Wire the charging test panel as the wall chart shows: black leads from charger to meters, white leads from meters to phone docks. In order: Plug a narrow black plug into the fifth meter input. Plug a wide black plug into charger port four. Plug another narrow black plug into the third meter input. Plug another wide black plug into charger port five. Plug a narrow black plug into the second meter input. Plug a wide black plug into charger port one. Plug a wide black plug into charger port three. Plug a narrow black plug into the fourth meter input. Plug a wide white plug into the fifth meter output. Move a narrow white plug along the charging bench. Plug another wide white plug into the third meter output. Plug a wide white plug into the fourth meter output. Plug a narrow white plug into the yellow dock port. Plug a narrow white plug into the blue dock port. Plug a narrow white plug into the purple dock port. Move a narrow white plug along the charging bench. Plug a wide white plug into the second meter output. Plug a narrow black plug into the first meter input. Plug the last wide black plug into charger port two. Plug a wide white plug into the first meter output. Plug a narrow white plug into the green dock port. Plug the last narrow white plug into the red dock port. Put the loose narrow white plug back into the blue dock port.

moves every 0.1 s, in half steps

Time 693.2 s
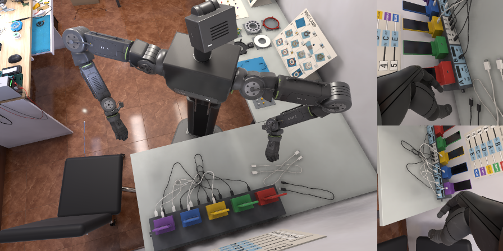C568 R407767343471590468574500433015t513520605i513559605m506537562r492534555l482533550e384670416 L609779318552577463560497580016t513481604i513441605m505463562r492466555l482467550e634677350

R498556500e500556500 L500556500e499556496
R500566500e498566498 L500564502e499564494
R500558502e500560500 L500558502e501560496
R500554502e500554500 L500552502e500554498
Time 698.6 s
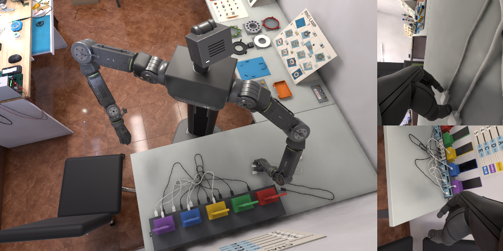C568 R407784343471590468574500433015t513520605i513559605m506537562r492534555l482533550e384687416 L597827317441581498504501400016t513481604i513441605m505463562r492466555l482467550e621734341

hold
hold
L500500502t501498500i500503500
L500498502t500496500i500505500
hold
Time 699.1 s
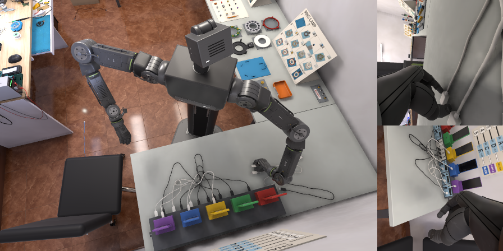C568 R407784343471590468574500433015t513520605i513559605m506537562r492534555l482533550e384687416 L597827317442581498504501400013t512479604i513444605m505463562r492466555l482467550e621734341

Lt500496500i500505500
Lt500496500i500505500
Li500505500
Lt500497500i501506500
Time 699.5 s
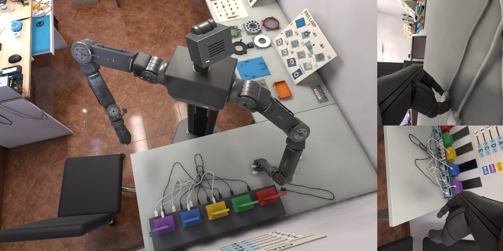C568 R407784343471590468574500433015t513520605i513559605m506537562r492534555l482533550e384687416 L597827317442581498504501400006t513475604i513450606m505463562r492466555l482467550e621734341

Lt500496500i501506500
Lt500498500i500503500
Lt501496499i501505498
Lt501492497i502509496m500500497r500500498l500500498
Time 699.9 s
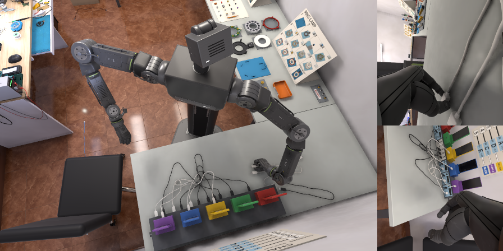C568 R407784343471590468574500433015t513520605i513559605m506537562r492534555l482533550e384687416 L597827317442581498504501400004t513474605i513452606m505463562r492466555l482467550e621734341

Lt500493498i501507497l501500498
Lt500495498i500505498r500500498
L500496502t500495499m500500497r500500498l501500498e503490493
L498480502t501495499r500500498e513472491
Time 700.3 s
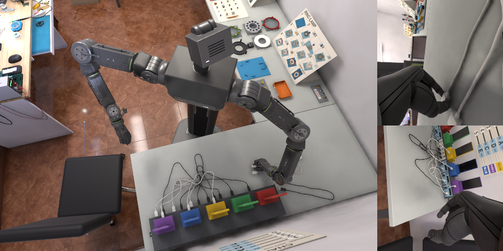C568 R407784343471590468574500433015t513520605i513559605m506537562r492534555l482533550e384687416 L597827317442581498504501400004t512474604i513452605m505463559r492466553l483467547e621733341

L495462507498502500500m500500497r500500498l500500498e523452491
L481454526498506500500
L461458552500508500500r500499498l500499499
L445470574500510502500t501493498i501506498m500500499l500499499
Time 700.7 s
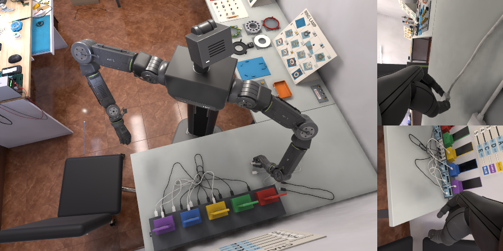C568 R407784343471590468574500433015t513520605i513559605m506537562r492534555l482533550e384687416 L594821321442582499501500400004t513474604i513452605m505463557r492466551l482467546e625725340

L437478586500512502500t501492498i501507498m500500498r500499498l500499499
L434490592500512502500t501491497i502508497r500499498l500499498
L435500596500512502500t501490497i502510496m500500498
L439512595500512502500t501489497i502511496m500499498r500499498
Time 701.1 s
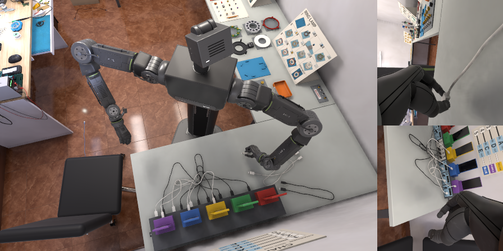C568 R407784343471590468574500433015t513520605i513559605m506537562r492534555l482533550e384687416 L582819338442581503494500400003t513473604i514452605m505463554r492464549l482465544e628719342

L443520595500512502500t501488497l500500499
L454526578500512500500i501511496
L465528560t501493498i501508497m500500499
L480532534500506500500t501494498i501507498
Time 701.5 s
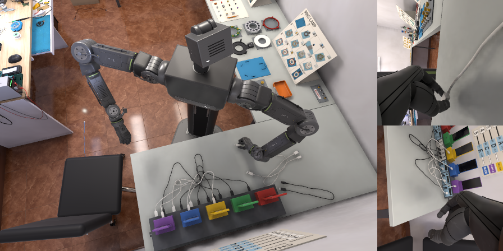C568 R407784343471590468574500433015t513520605i513559605m506537562r492534555l482533550e384687416 L574823350442581507488500401004t513473604i514452605m505462553r492464547l482465543e627723345

L491534518t501496499i501505499m500501501r500500501l500500501
L497526507m500501502
Lr500501501
Lm500500502r500501501l501501501
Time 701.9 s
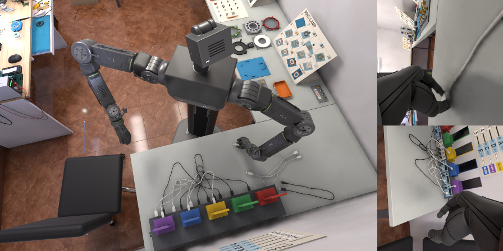C568 R407784343471590468574500433015t513520605i513559605m506537562r492534555l482533550e384687416 L573827352442581508487500401004t513474604i514452606m505463555r492464549l482465544e626727346

Lt501494498i501505498
Lt501493498i501507498
L500502500500500500500t501494498i501505498m500500499
Lt500498500i500502500m500500499
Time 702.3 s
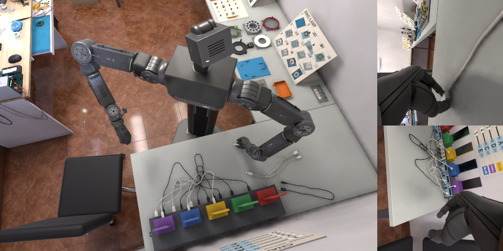C568 R407784343471590468574500433015t513520605i513559605m506537562r492534555l482533550e384687416 L573827352442581508487500401004t513474604i514452605m506463555r492465549l482466545e626728346

Lt500501500i500499500
Lt500502500i500498500
Lt500502500i500497500
Lt500502500i500496500
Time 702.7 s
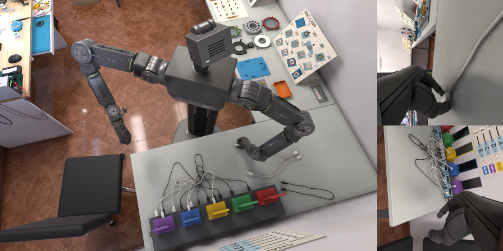C568 R407784343471590468574500433015t513520605i513559605m506537562r492534555l482533550e384687416 L573827352442581508487500401007t513476604i514452605m506463555r492465549l482466545e626728346

Lt500505500i499491500m500500502r500500501l500500501
Lt500506500i499487500m500501504r500501503l500500502
L502500500t500506500i499486500m500500504r500501504l500500503
Lt500505500i499490500m500499503r500501504
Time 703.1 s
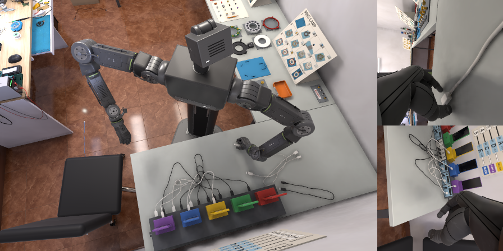C568 R407784343471590468574500433015t513520605i513559605m506537562r492534555l482533550e384687416 L573827352442581508487500401019t512482604i513439605m506463558r492466552l482466547e625728346

Lt501503500m500500504r500500503l500500502
Lt501501500i500502500
L500496500i500505500l500500501
L500478502t500499500r500500501l500500501
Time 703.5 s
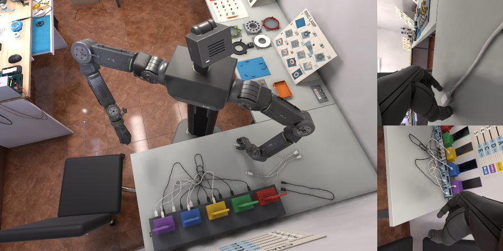C568 R407784343471590468574500433015t513520605i513559605m506537562r492534555l482533550e384687416 L573827352442581508487500401020t513484604i512439605m506463562r492466555l482466549e626728346

L498458502
L498444502t500497500l500501501
L494444503t500497500
L496460503
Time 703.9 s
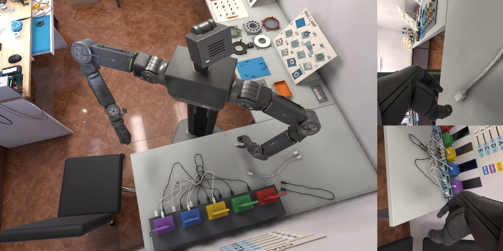C568 R407784343471590468574500433015t513520605i513559605m506537562r492534555l482533550e384687416 L573818352442581508487500401017t513481604i512441605m506464562r492466555l482467550e628721344

hold
hold
hold
hold
L516500477500492500500
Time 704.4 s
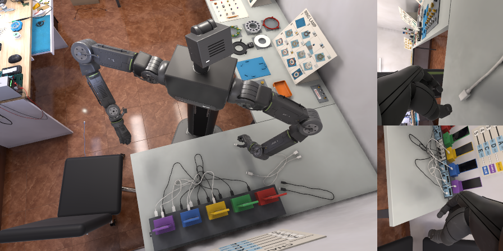C568 R407784343471590468574500433015t513520605i513559605m506537562r492534555l482533550e384687416 L573817352442581508487500401016t513480604i512441605m506464562r492466555l482467550e628719344

L531500449500484500500t500495499i501505499r500500499
L551500417500472500500t500499500i500501500r499500500
L561500396500466500500t500498500i500501500
L569500385500460500500t500495499i500505499m500500499r500500499l500500499
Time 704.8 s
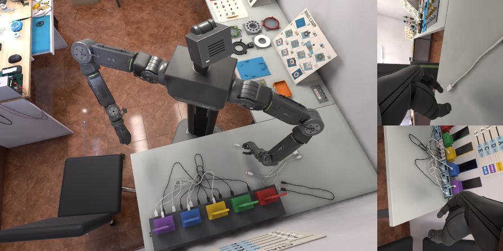C568 R407784343471590468574500433015t513520605i513559605m506537562r492534555l482533550e384687416 L580817340442581501500501400013t513478604i513442605m506464562r491466555l482467550e629717343

L569500383498460500500t500501500i500499500m500500501r500500501l501500500
L569500383498460500500t500496499i501504499m499500500r500500499
L567502385498462500500t500502501i500498501m500500501r500500501l500500501
L559508393500466500500t500497500i500502500
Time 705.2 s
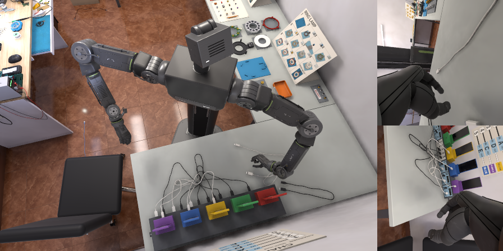C568 R407784343471590468574500433015t513520605i513559605m506537562r492534555l482533550e384687416 L592817319443581487523500403009t513476604i513445604m505464562r492466555l482467550e628719342

L547520405500474500500t501494499i501506499m500500498r500500498l500500498
L528532425500484498500t500502500i500499500m500500501r500500501l501500500
L514544444m500500501r500500501
L502546469r500500501l500500501e460552471
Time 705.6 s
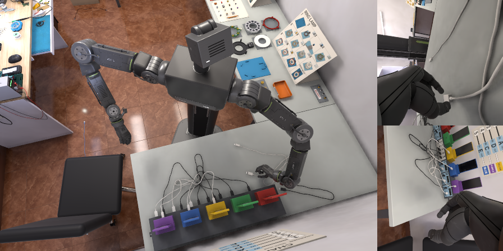C568 R407784343471590468574500433015t513520605i513559605m506537562r492534555l482533550e384687416 L598822304445581480535501406010t513477604i513444605m506464563r492466556l483467550e622730339

L498546488i499498501e464538474
L500530498e478520482
L500516502
hold
